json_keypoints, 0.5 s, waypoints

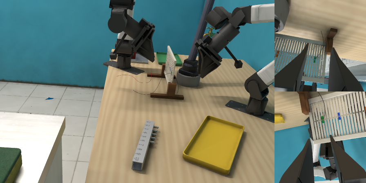R 208 -67 938, -45 73 -52, -85 -53 0, 34. L 89 90 894, 36 -48 -80, 80 60 0, 40. Camera 1064 450 1249, -76 -50 -41, -58 81 9
{"right": {"points": [261.9, -153.9, 1000.2, 231.1, -52.6, 937.6, 185.2, -81.0, 937.4]}, "left": {"points": [46.1, 146.8, 990.2, 113.2, 107.9, 893.8, 65.4, 71.6, 893.8]}}

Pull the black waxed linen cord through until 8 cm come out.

{"done": true}
